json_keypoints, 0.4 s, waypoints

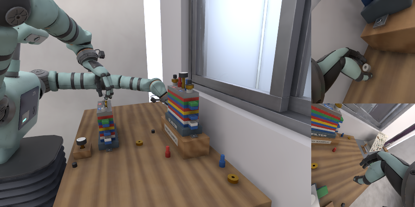R 431 -179 1042, 0 1 -100, 50 -86 0, 35, tips 13 16 105, 19 63 105, 6 63 106. L 766 67 814, 0 0 -100, -87 50 -1, 35, tips 13 -15 104, 20 -63 105, 5 -63 105. Base. Camera 450 -800 1180, 23 93 -28, 97 -25 -5
{"right": {"points": [430.9, -179.8, 1162.4, 417.3, -155.4, 1042.5, 445.1, -203.1, 1042.3], "thumb": [12.7, 15.7, 104.6], "index": [19.5, 63.5, 105.4], "middle": [5.5, 63.4, 105.7]}, "left": {"points": [765.4, 67.1, 934.1, 742.0, 80.3, 813.9, 789.8, 53.0, 814.2], "thumb": [12.8, -15.4, 104.2], "index": [20.3, -62.6, 105.4], "middle": [5.4, -63.4, 105.4]}, "base": [0.0, 0.0, 0.000]}

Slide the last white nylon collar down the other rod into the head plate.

{"right": {"points": [431.0, -179.8, 1162.3, 417.3, -155.4, 1042.4, 445.2, -203.2, 1042.3], "thumb": [12.7, 16.5, 104.6], "index": [19.5, 63.6, 105.5], "middle": [5.5, 63.5, 105.6]}, "left": {"points": [765.7, 67.3, 933.1, 748.9, 76.7, 813.0, 783.5, 56.9, 813.2], "thumb": [12.9, -22.6, 104.3], "index": [20.3, -53.1, 105.5], "middle": [5.4, -53.9, 105.5]}, "base": [-0.2, 0.0, 0.000]}
